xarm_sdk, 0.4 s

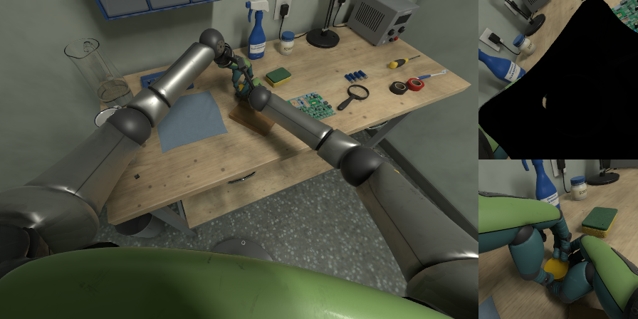R 725 98 19, 37 65 -66, 87 -49 1, 20, tips 16 24 124, 16 72 124, 6 45 63, -10 43 56, -22 42 51. L 723 96 46, 1 -2 -100, -81 59 -2, 27, tips 15 -25 124, 24 -65 124, 7 -67 124, -10 -40 66, -21 -39 60. Camera 114 10 534, 49 8 -87, 16 -99 0
right.set_servo_cartesian([724.7, 98.0, 19.2, 179.4, -48.5, 61.1])
right.set_gripper_position(176)
right.move_thumb(15.9, 23.6, 123.5)
right.move_index(16.1, 72.0, 124.4)
right.move_middle(6.1, 44.9, 63.0)
right.move_ring(-10.1, 42.7, 56.1)
right.move_little(-21.8, 41.7, 50.9)
left.set_servo_cartesian([722.7, 95.9, 45.6, -178.9, -0.9, -126.3])
left.set_gripper_position(237)
left.move_thumb(14.6, -24.6, 124.1)
left.move_index(23.8, -65.4, 124.2)
left.move_middle(7.0, -67.4, 124.1)
left.move_ring(-9.7, -40.0, 66.1)
left.move_little(-21.4, -39.1, 59.5)

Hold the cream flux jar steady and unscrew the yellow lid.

right.set_servo_cartesian([725.2, 97.0, 14.8, 179.4, -48.0, 60.8])
right.set_gripper_position(47)
right.move_thumb(17.4, 61.4, 107.5)
right.move_index(21.7, 31.0, 106.3)
right.move_middle(6.1, 44.4, 62.9)
right.move_ring(-10.3, 43.0, 56.0)
right.move_little(-21.3, 41.4, 51.2)
left.set_servo_cartesian([722.7, 99.2, 34.7, -180.3, -0.8, -81.0])
left.set_gripper_position(280)
left.move_thumb(15.2, -25.7, 125.1)
left.move_index(23.8, -72.7, 125.9)
left.move_middle(6.5, -71.7, 126.6)
left.move_ring(-9.8, -40.0, 66.0)
left.move_little(-20.7, -39.4, 58.9)
